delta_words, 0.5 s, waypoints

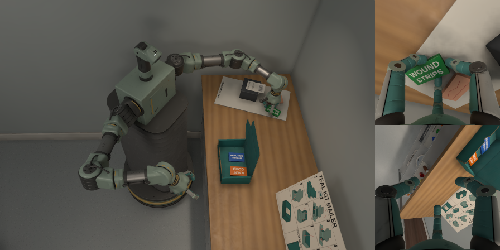R 11 1294 537, 46 88 9, 87 -47 16, 81, tips 0 -49 146, 42 24 147, -42 24 147. L 518 1482 1154, 0 100 0, -81 0 59, 45, tips 0 26 144, 30 -14 146, -29 -15 146. Base. Camera 2356, 0 82 57, 100 0 0

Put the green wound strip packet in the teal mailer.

R right 0 open 1t500499500i500500500m500501499 L up 42 close 17t500494498i479509492m521508493 B500500500
